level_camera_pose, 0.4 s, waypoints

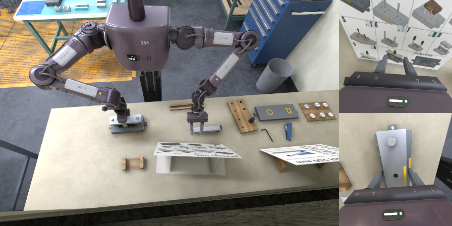R -263 981 478, 0 100 0, -9 0 100, 70. L 172 922 370, 3 74 -67, -100 0 -5, 45. Base. Camera 1922, 1 88 48, 100 -2 0
R434745369500600500491500600070 L543730343503574433400500495045 B500500500

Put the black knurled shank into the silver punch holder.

R434744370 L544730343503574433400499494045
